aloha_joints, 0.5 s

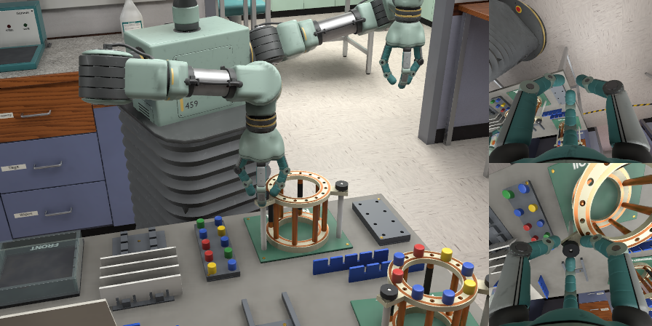R joints 111 22 -105 107 -101 93 -152, 447 -59 148, 0 0 -100, 91 42 0, 37, tips 0 -27 146, 23 13 147, -23 13 146. L joints 120 74 -89 111 -134 152 60, 361 418 269, 0 0 -100, 14 99 0, 22, tips 0 19 147, 16 -10 146, -16 -9 147. Torso joints 294. Base. Camera 1258 -588 730, -76 46 -47, 53 85 -3
[2.100, 1.295, -1.556, 1.944, -2.332, 2.647, 1.054, 0.15, 0.000, 0.019, 0.147, 0.016, -0.010, 0.146, -0.016, -0.009, 0.147, 1.937, 0.380, -1.838, 1.866, -1.770, 1.627, -2.648, 0.26, 0.000, -0.027, 0.146, 0.023, 0.013, 0.147, -0.023, 0.013, 0.146, 0.294, 0.000, 0.000, 0.000]

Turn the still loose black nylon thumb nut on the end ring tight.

[2.099, 1.295, -1.557, 1.944, -2.332, 2.647, 1.054, 0.15, 0.000, 0.019, 0.147, 0.017, -0.010, 0.146, -0.016, -0.009, 0.147, 1.926, 0.378, -1.820, 1.853, -1.782, 1.654, -2.325, 0.16, 0.000, -0.019, 0.146, 0.017, 0.010, 0.147, -0.017, 0.010, 0.146, 0.294, 0.000, 0.000, 0.000]
